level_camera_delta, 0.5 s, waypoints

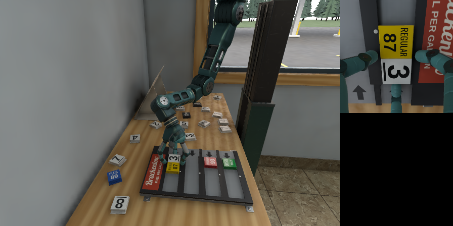R 10 538 603, -1 99 -12, -80 6 60, 68, tips 0 -42 152, 37 21 152, -37 21 153. Base. Camera 573, -1 47 89, 100 1 0

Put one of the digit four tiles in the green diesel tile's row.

R500499500499500500499t500500500i501500500m500500500 B500500500
